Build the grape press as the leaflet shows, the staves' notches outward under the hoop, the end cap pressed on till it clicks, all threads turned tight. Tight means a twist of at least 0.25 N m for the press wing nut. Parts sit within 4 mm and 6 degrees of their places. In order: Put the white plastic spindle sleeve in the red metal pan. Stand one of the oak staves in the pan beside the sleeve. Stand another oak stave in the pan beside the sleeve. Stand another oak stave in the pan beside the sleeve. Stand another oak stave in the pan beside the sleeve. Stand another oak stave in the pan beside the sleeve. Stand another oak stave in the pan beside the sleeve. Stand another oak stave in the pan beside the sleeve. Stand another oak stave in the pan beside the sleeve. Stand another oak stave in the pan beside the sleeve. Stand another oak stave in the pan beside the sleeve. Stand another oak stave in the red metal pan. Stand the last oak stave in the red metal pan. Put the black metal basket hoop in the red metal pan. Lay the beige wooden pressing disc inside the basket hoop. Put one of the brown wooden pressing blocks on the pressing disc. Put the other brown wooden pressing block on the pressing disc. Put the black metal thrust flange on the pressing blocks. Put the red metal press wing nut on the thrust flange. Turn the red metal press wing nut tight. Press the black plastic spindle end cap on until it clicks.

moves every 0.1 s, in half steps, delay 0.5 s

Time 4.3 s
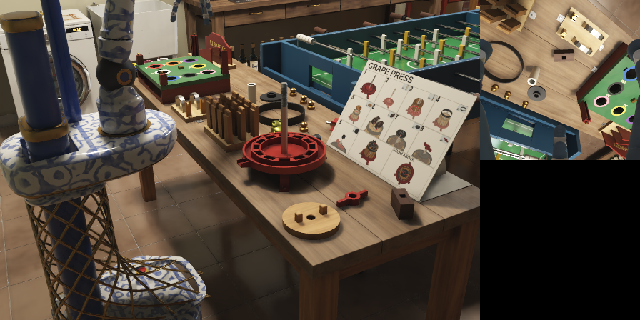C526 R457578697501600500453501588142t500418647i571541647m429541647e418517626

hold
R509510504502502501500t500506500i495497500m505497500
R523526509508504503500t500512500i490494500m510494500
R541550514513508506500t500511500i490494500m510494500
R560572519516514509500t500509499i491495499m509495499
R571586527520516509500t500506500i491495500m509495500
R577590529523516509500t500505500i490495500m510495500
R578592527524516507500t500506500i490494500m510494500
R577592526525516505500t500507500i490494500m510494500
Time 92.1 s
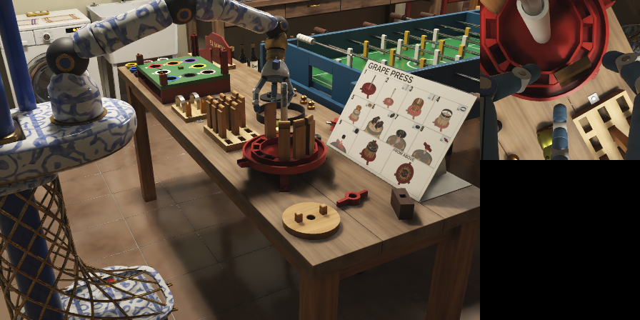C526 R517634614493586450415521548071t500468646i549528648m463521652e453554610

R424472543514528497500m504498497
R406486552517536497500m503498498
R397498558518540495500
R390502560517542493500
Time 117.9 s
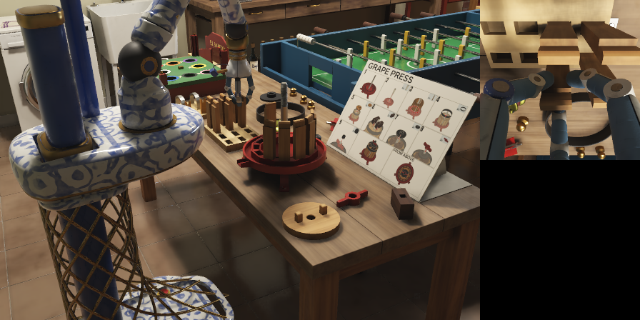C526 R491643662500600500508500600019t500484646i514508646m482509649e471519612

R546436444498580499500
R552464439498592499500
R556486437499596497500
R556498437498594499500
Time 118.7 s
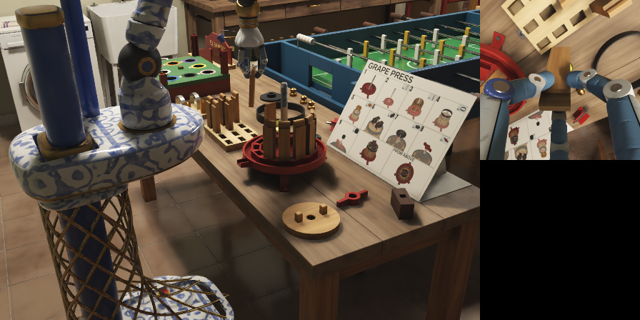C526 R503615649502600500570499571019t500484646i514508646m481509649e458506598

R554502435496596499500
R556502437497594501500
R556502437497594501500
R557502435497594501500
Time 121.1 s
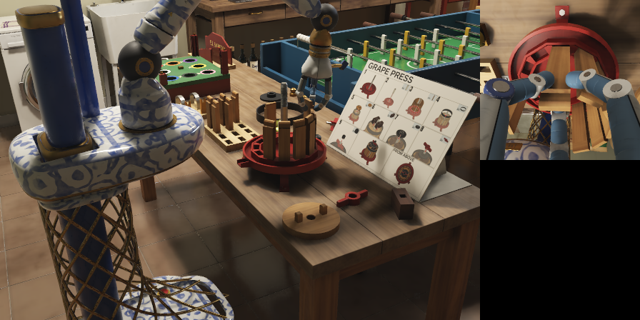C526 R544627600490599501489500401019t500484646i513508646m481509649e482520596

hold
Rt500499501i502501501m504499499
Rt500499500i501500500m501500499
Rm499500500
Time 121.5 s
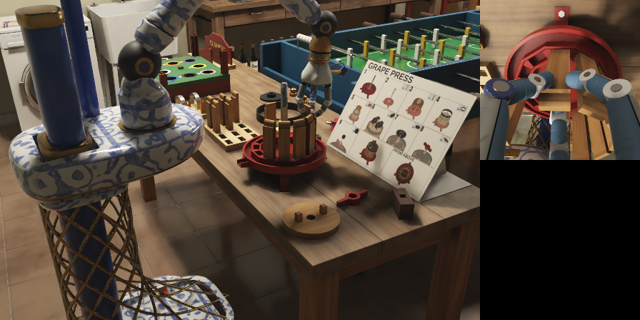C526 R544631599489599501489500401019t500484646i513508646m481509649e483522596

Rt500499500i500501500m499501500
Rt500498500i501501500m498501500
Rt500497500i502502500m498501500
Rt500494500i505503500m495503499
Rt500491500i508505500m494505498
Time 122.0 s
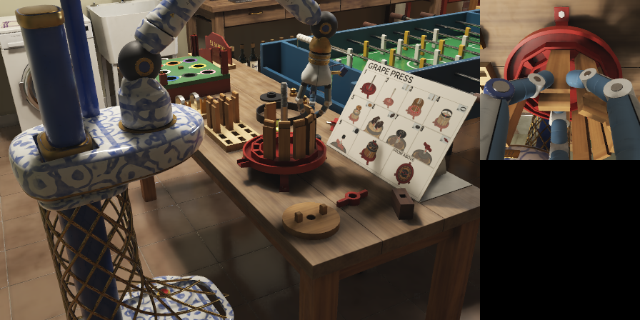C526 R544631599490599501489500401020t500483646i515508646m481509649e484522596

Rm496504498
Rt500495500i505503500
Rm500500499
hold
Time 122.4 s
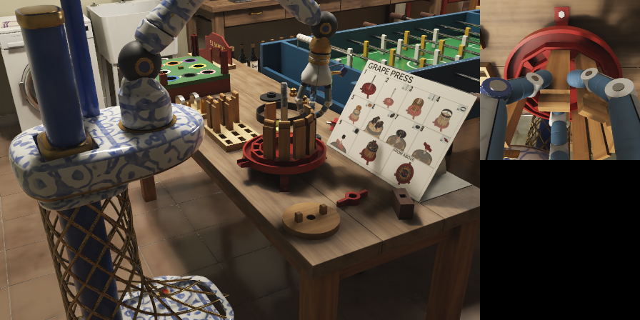C526 R544631599490599501489500401024t500481646i516509646m479510649e484522596

Rm501500500
R500498500
R500480500
R499458502
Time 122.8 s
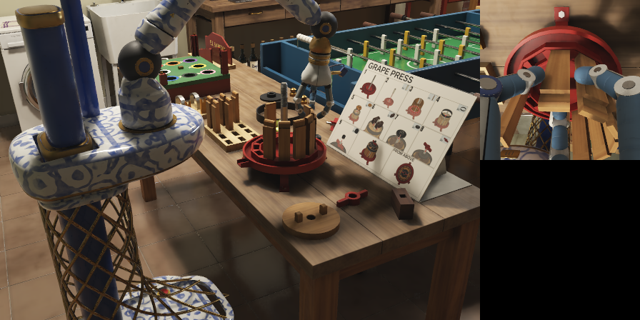C526 R544631599490599501489500401039t500472646i523514646m475514647e484522596

R491438506500490500500
R481426516500476500500
R463440533501450498500e454462490
R447462549499424497500e450464492
R440484556499412497500
R436498561501408498500
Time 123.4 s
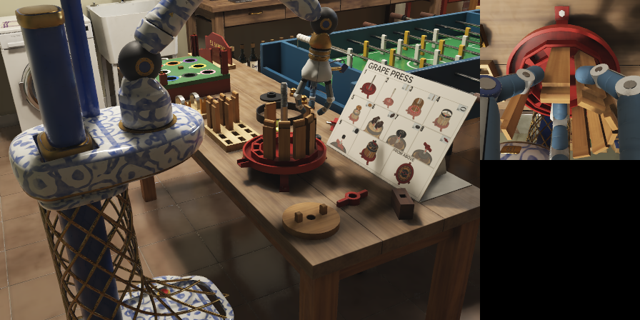C526 R544627600490599501489500401039t500472646i524514646m475514647e482520596

R436506558501410498500
R436510558501408498500
R436512558503410499500
R436512558503408499500
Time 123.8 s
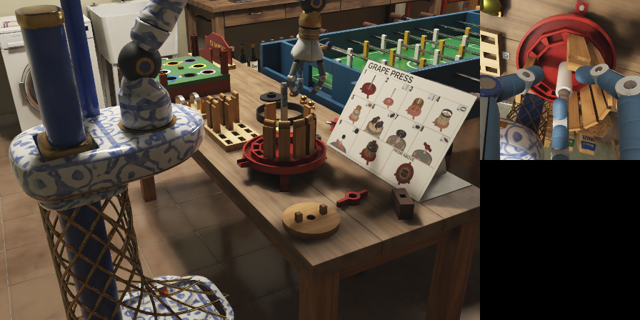C526 R537615606492600498525500403039t500472646i524514646m475514647e472512594

R436512558504410501500
R436512558504410501500
R437512556504408501500
R437510556503408502500
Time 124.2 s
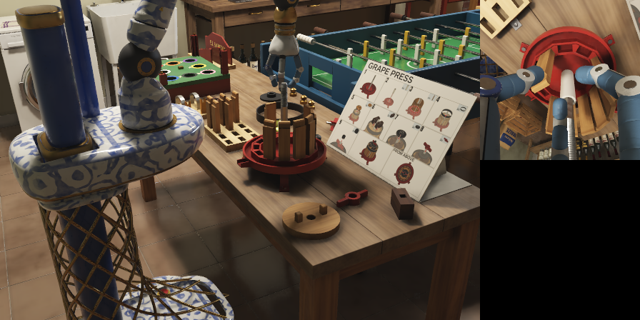C526 R523615619497600494581499442039t500472646i524514646m476514647e463507595

R437510556503410502500
R436514558503410502500
R437520556503410502500
R439526557502410504500
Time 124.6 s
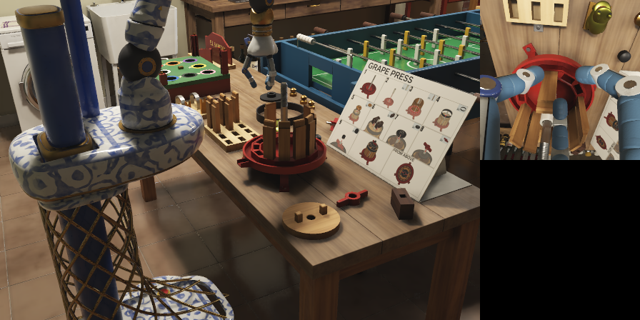C526 R509618632501600495600500508039t500472646i524514646m476514647e457505595

R445544552501418503500
R451562546501428503500
R468566529501454503500
R488560511502482501500
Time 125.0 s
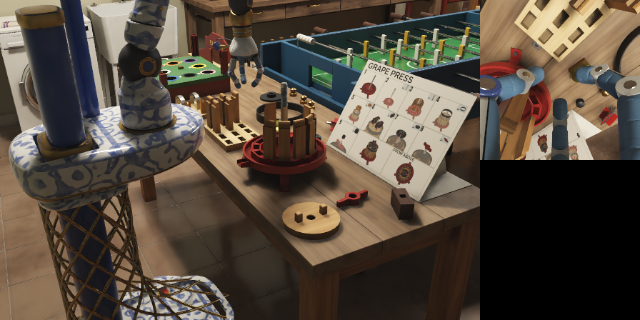C526 R495621644502600498571500570039t500472646i524514646m476514647e455505597

R499552502
R500542500
R500524500
hold
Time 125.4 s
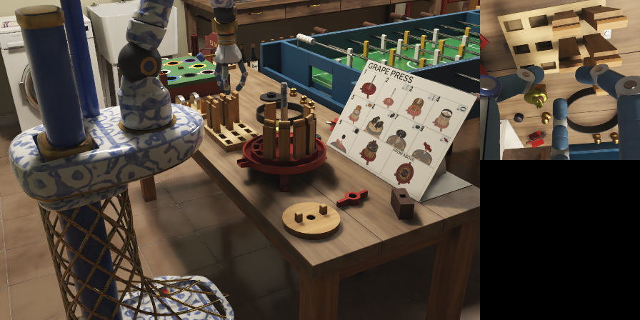C526 R482631656501600499517501599039t500472646i524514646m476514647e459509604

hold
hold
hold
Rt500504502i497498501m503498501
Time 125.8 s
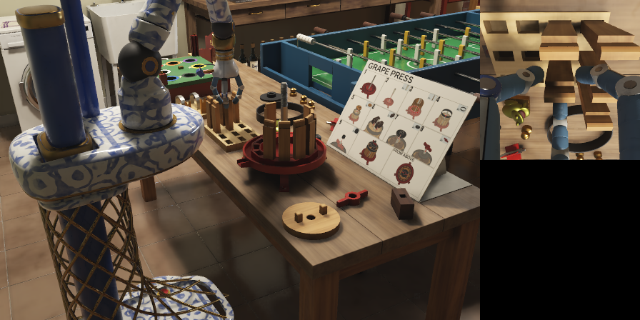C526 R480642657500600500508500600039t500472646i524514646m476514647e464514611

hold
Rt500504501
Rt500507499i497498501m503498501
Rt500507498i496498500m503498500
Ri496498500m503498500
Ri495497499m504498500
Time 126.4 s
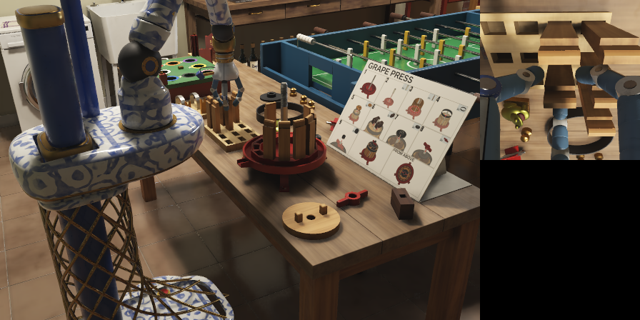C526 R480643657500600500509500600039t500473647i523514646m476514647e465515611

Rt500501500m504498499
Rm505497499
Ri498499499m505497499
Ri497499499
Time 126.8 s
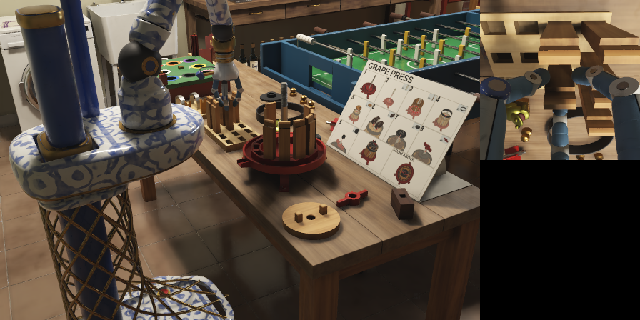C526 R480643657500600500509500600028t500480647i520511648m479512648e465515611

Ri496499499
R500498500t500502500i495500499
R500480500i494500498
R501458498i494501498
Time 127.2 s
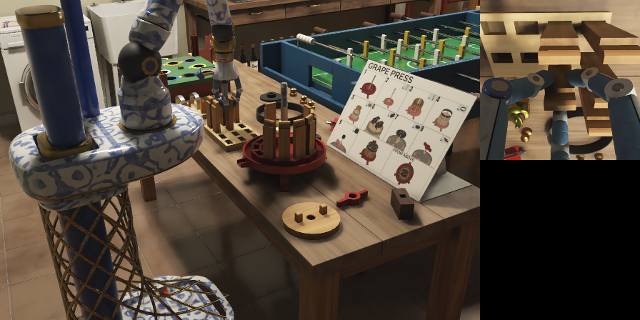C526 R480643657500600500509500600021t500482647i516509647m482510648e465515611

R501432496
R502414489
R507408468500498500500
R515412443
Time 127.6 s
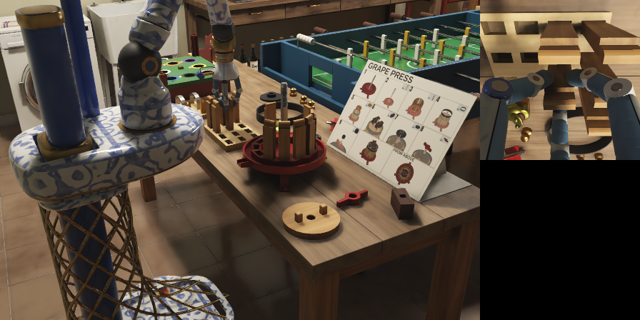C526 R480643657500600500509500600020t500482647i515508647m482510649e465514611

R523438417501500498500
R527468397499500497500
R530488390499500497500
R532500386501500496500
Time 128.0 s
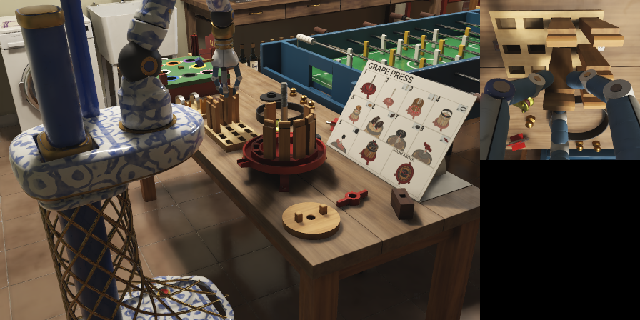C526 R481630656501600500509500600020t500483647i513509646m482510649e459508603

R532504383
R531504385498498496500
R532504383499498494500
R532504386
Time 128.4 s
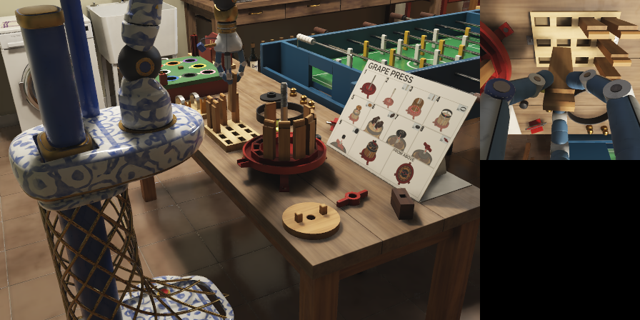C526 R486616639502600501508499600020t500483647i513509646m482510649e446501589

R532506383498500496500
R530510390499500494500
R525516411
R518524435
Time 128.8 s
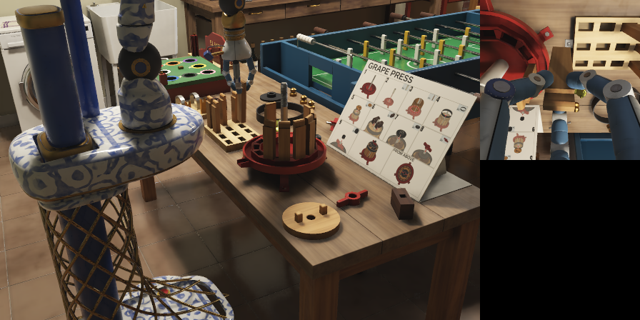C526 R493616615505600502507498600020t500483647i513509646m482510649e438498582

R512532465
R504532488
R499520497
hold
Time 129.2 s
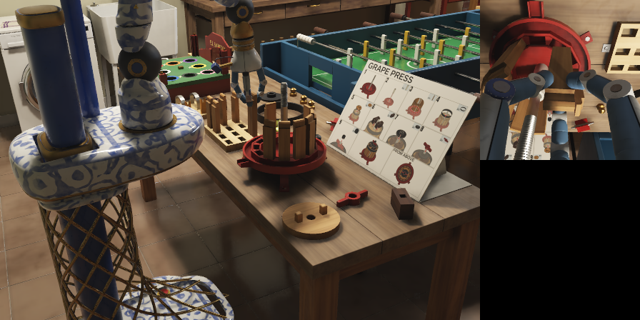C526 R500617590508600503507496600020t500483647i513509646m481510649e437498578

hold
hold
R503506502498496499500
R505512503497492501500
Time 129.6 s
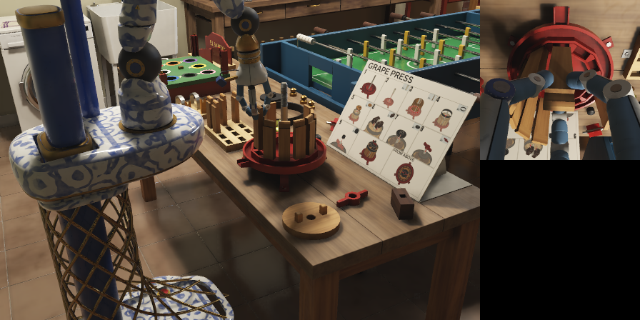C526 R502623581508600503507497600020t500483647i513509646m481510649e444499576

R503514502497494501500
R500516500
R498522499
R500524500
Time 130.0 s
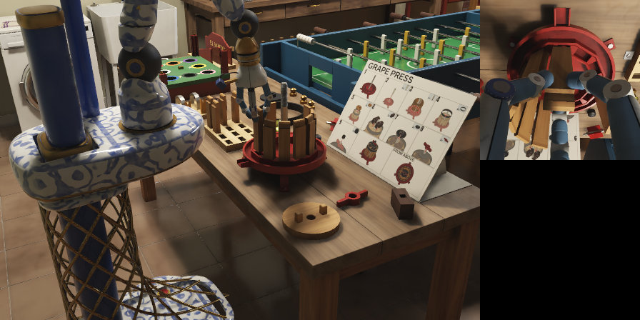C526 R502624581508600502506497600019t500483647i513509646m481510649e444499576

R500516500
hold
hold
hold
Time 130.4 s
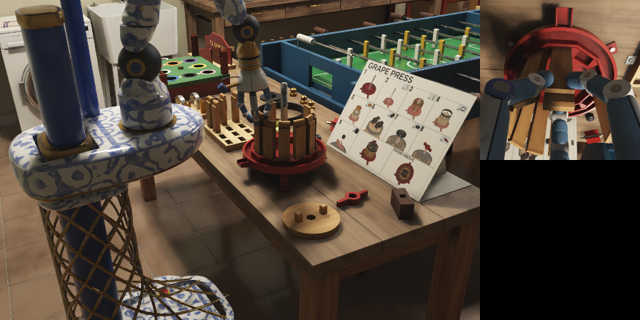C526 R503629581508600501503499600019t500483647i513509646m481510649e449500577

Rt500499500i502500501m504498499
Rt500499500i501500500m501499500
Rm499500500
Rt500499500i500501500m499501500
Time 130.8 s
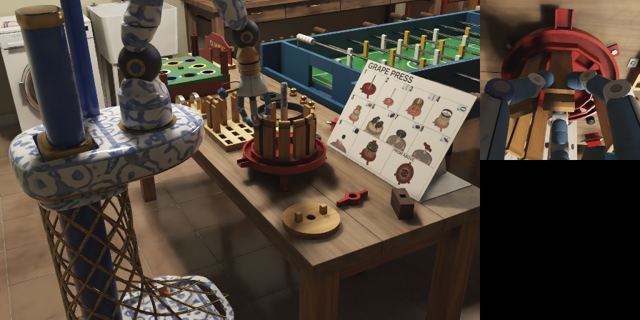C526 R503631581508600501503499600019t500483647i513509646m481510649e451501577

Rt500498500i501502500m498501500
Rt500497500i502502500m498501500
Rt500495500i505503500m495503499
Rt500491500i509505500m494504498
R500494500m496503498
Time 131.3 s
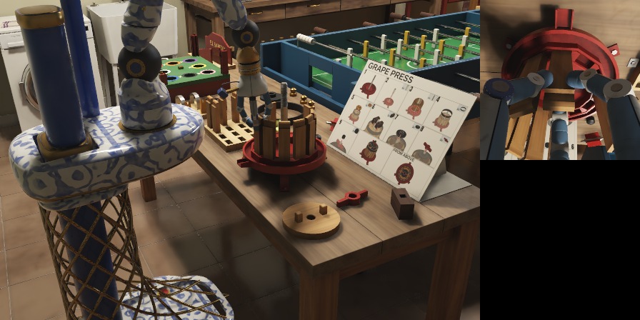C526 R503631581508600501503499600021t500482647i514508646m481510649e451501577

R500474500i506502500m499502498
R499456502m500500499
R494442513
R488442528501500503500
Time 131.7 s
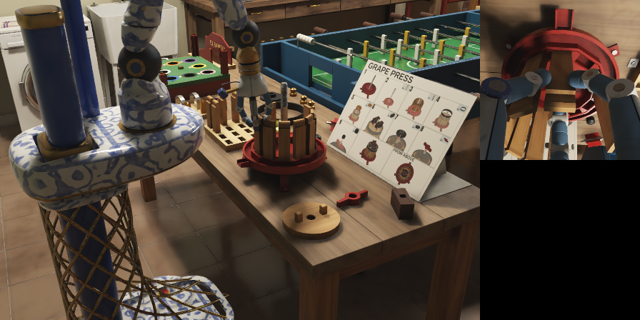C526 R503631581508600501503499600027t500479647i516510646m478512649e451501577

R476464556501502503500m501500500
R463494582499502504500
R455512600499502504500
R452518608499502504500
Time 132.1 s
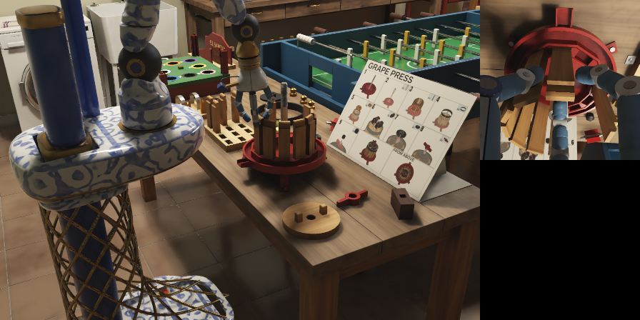C526 R502624582509600501503499600040t500472647i524514646m475514647e442499577

R450520611502502504500
R448520610502502504500
R448520610501502506500
R450520611501502506500
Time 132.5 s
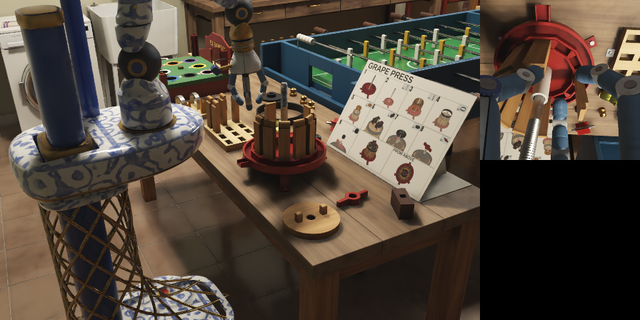C526 R497618593507600500504499600040t500472647i524514646m476514647e436498579

R450520611502502504500
R451520610502502504500e549518548
R455530600502502504500e551524557
R464540580502502504500
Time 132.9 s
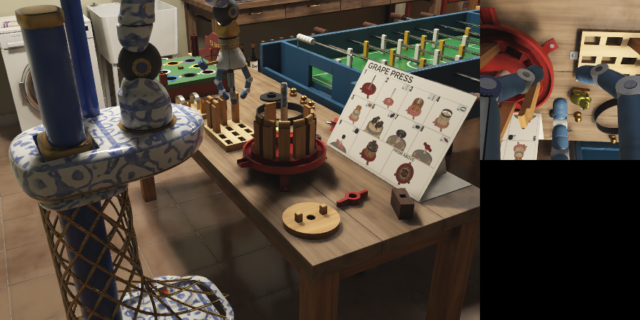C526 R486622617505600500506500600040t500472647i524514646m476514647e440499583

R478552550
R491560523503500502500
R498556506
R500544500
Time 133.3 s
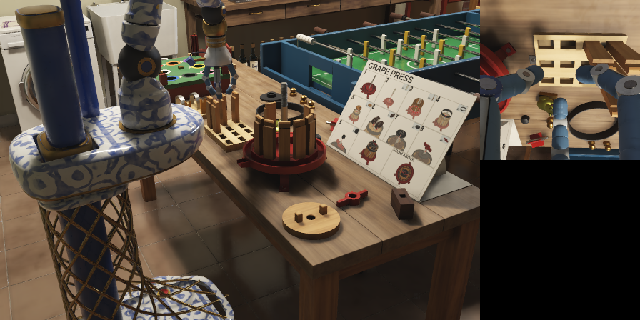C526 R475626640502600499508501600040t500472647i524514646m476514647e449502593

R498524499
hold
R501500498
hold
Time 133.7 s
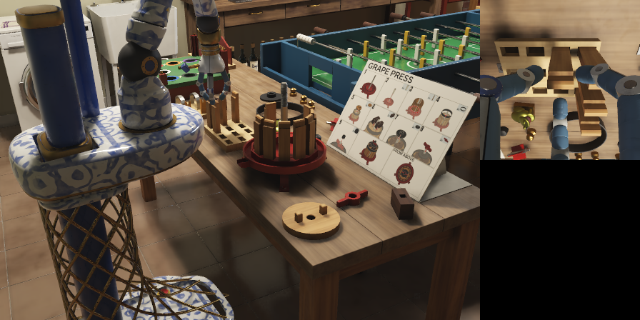C526 R469637652500600499508501600040t500472647i524514646m476514647e457508606

Rt500505501i497498501m503498501
hold
Rt500506500
Rt500508499i497498501m503498501
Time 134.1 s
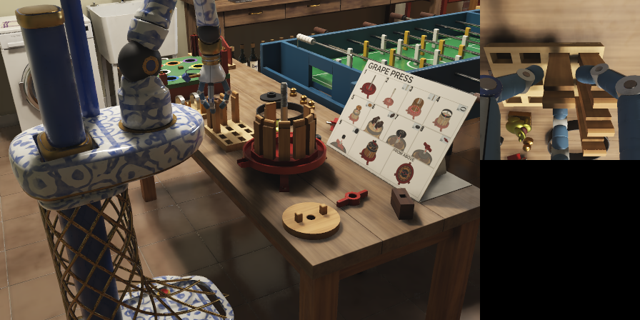C526 R469643652500600500508500600040t500472647i524514646m476514647e460511610

Ri496498500m503498501
Rt500504499i496498500m503498500
Ri495497499m505497499
Ri496498499m505497499
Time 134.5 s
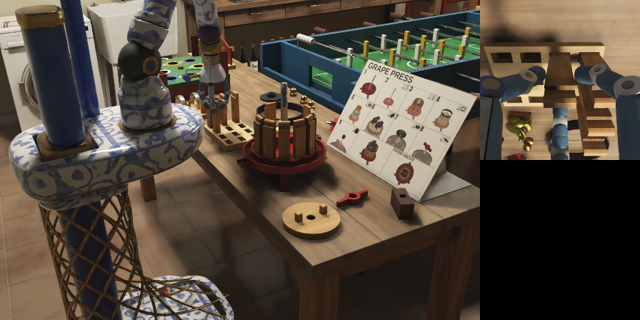C526 R469643652500600500508500600035t500475648i523513647m478513648e460511609

Rm505497499
Rt500501500i496499499m505497499
Ri495499498m505497498
Rt500502499i493499498
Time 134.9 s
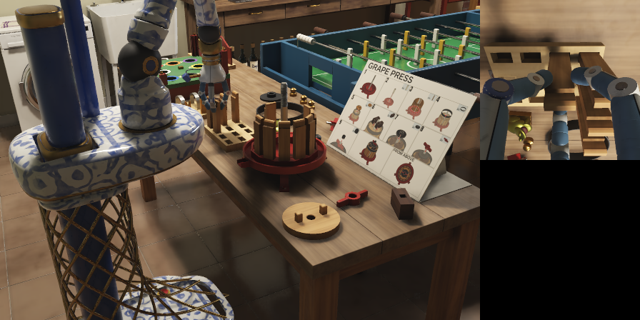C526 R469643652500600500508500600025t500482647i519511647m481511649e460511609

Rt500503499i492499498
R500496500
R500478500t500503498i493500497
R500456500
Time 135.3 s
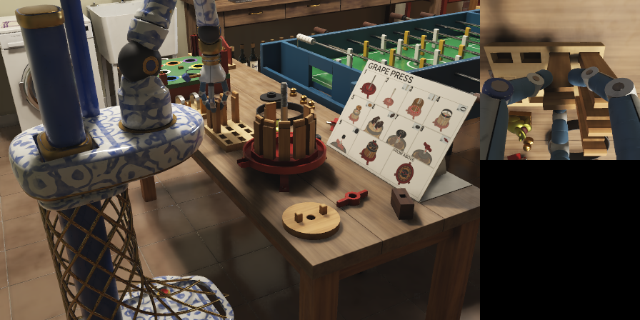C526 R469643652500600500508500600021t500482647i517509647m483509649e460511609

R504434498500506500500
R513416495500514500500
R536416491500534500500
R561428486500556500500
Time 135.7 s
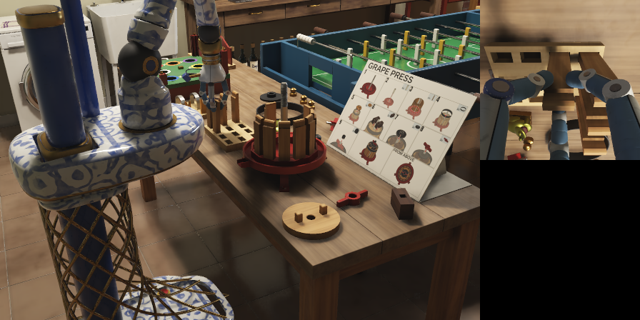C526 R469642652500600500508500600019t500483647i513508647m482509649e460511609

R582456479499576502500
R594480473499588502500
R596492467500592500500
R595496461499594497500
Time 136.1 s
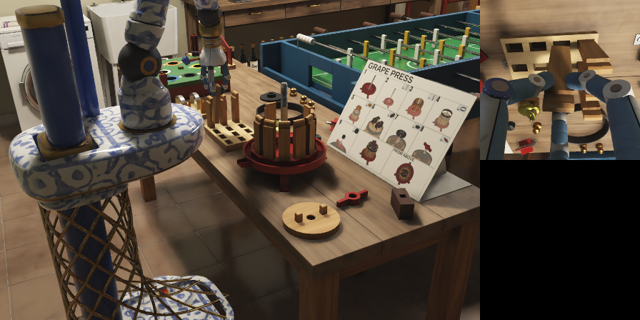C526 R472627651500600500517500599018t500484645i512508645m481510649e454505600

R590496458497594498500
R586496453497592498500
R582496447497592498500
R580496441494594498500
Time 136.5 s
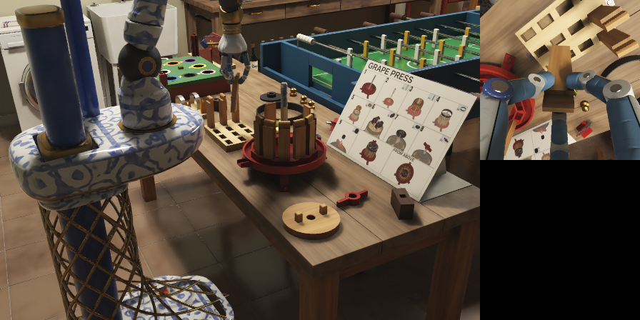C526 R490618647499600500569500573018t500484645i512508645m481510649e453503595

R575496437494592498500
R573496433494592498500
R570498427493592500500
R564502428493586503500
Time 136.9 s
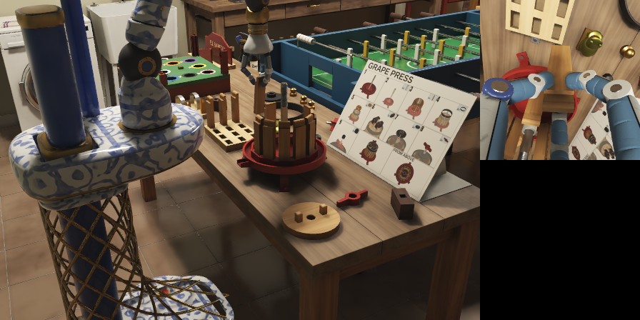C526 R510618637500600498600500510018t500484645i512508645m481510649e458506596

R552510439493572503500
R538520456496554502500
R520530478497528501500
R506532492
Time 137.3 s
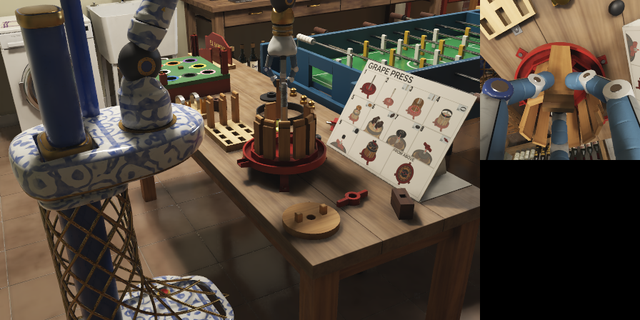C526 R526617622498600495582499443018t500484645i512508645m481510649e465509596

R498520499
hold
hold
hold
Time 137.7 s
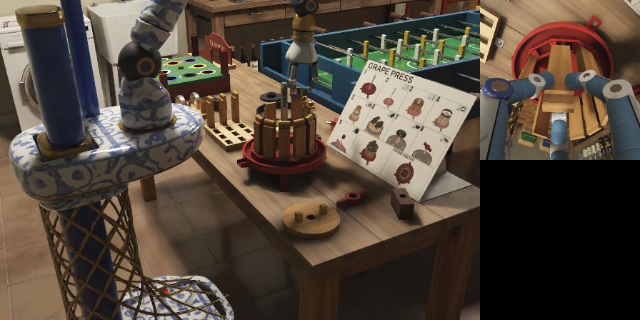C526 R536620611492599493545498411018t500484645i512508645m481510649e473514597

hold
R500508500497496501500
R499516497494494501500
R501520498
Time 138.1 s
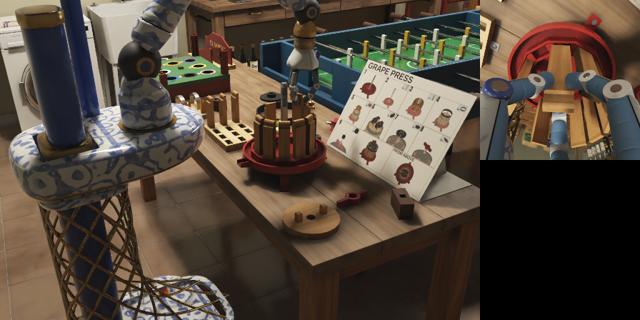C526 R537624610493599493545497411018t500484645i512508645m481510649e475516598

R500520500
R500524500
R500526500
R500516500
R498504499
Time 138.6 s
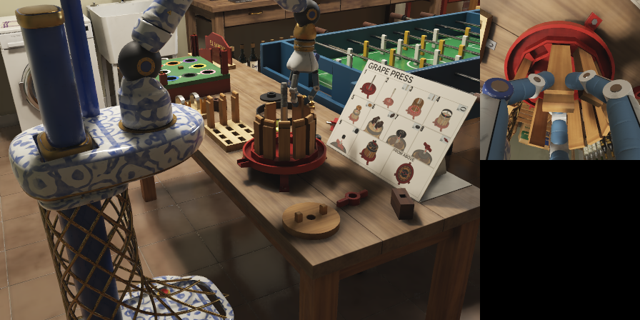C526 R537626610492599490547495412018t500484645i512508645m481510649e476516599

hold
hold
Rt500499501i502500501m505498498
Ri501500500m502499499
